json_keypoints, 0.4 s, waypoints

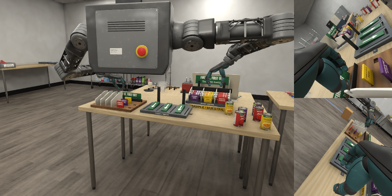R 373 -398 237, 0 0 -100, 14 99 0, 49, tips 15 15 124, 21 79 126, 4 79 125, -13 79 122. L 607 280 145, 28 -28 -92, -18 92 -33, 20, tips 15 -29 124, 24 -64 125, 6 -64 125, -10 -40 66. Base. Camera -834 -244 431, 95 21 -24, 21 -98 0
{"right": {"points": [372.4, -398.2, 356.8, 367.6, -432.1, 236.8, 377.5, -364.3, 236.9], "thumb": [14.8, 15.1, 124.3], "index": [20.6, 78.7, 125.6], "middle": [3.9, 78.6, 125.2], "ring": [-12.9, 78.7, 122.0]}, "left": {"points": [573.5, 312.8, 255.3, 603.0, 298.1, 138.2, 610.4, 261.2, 151.5], "thumb": [15.2, -29.1, 124.2], "index": [23.6, -63.8, 125.3], "middle": [6.2, -64.0, 125.1], "ring": [-10.1, -40.0, 66.2]}, "base": [0.0, 0.0, 0.000]}

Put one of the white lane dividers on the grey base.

{"right": {"points": [372.4, -398.1, 356.8, 367.6, -432.1, 236.8, 377.4, -364.2, 236.8], "thumb": [14.7, 15.2, 124.3], "index": [20.6, 78.5, 125.6], "middle": [4.0, 78.5, 125.3], "ring": [-12.9, 78.6, 122.0]}, "left": {"points": [531.7, 375.1, 235.7, 597.0, 377.5, 133.0, 593.3, 337.6, 137.7], "thumb": [15.3, -28.8, 124.3], "index": [23.6, -63.6, 125.2], "middle": [6.2, -63.9, 125.0], "ring": [-10.1, -40.0, 66.3]}}
